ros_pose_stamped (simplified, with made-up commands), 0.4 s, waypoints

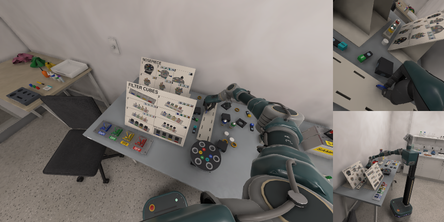R 574 -439 36, -1 0 -100, 60 80 -1, 0, tips 15 37 125, 17 51 125, 7 44 69, -10 40 61, -21 40 55. Base. Head -14 51. Camera 128 -24 679, 61 -15 -78, -24 -97 0
pose: {position: {x: 0.5736, y: -0.4387, z: 0.0363}, orientation: {x: -0.314, y: -0.949, z: 0.002, w: 0.004}}
gripper: {position: 0.0000}
thumb: {thumb_x: 0.0153, thumb_y: 0.0366, thumb_z: 0.1247}
index: {index_x: 0.0168, index_y: 0.0508, index_z: 0.1253}
middle: {middle_x: 0.0065, middle_y: 0.0441, middle_z: 0.0686}
ring: {ring_x: -0.0097, ring_y: 0.0401, ring_z: 0.0612}
little: {little_x: -0.0207, little_y: 0.0399, little_z: 0.0555}
base: {forward: 0.0000, left: 0.0000, turn_left: 0.000}
head: {pan: -0.244, tilt: 0.890}

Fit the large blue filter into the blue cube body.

pose: {position: {x: 0.5734, y: -0.4397, z: 0.0500}, orientation: {x: -0.314, y: -0.949, z: 0.002, w: 0.004}}
thumb: {thumb_x: 0.0162, thumb_y: 0.0466, thumb_z: 0.1217}
index: {index_x: 0.0176, index_y: 0.0461, index_z: 0.1234}
middle: {middle_x: 0.0065, middle_y: 0.0441, middle_z: 0.0648}
ring: {ring_x: -0.0097, ring_y: 0.0411, ring_z: 0.0575}
little: {little_x: -0.0208, little_y: 0.0402, little_z: 0.0528}
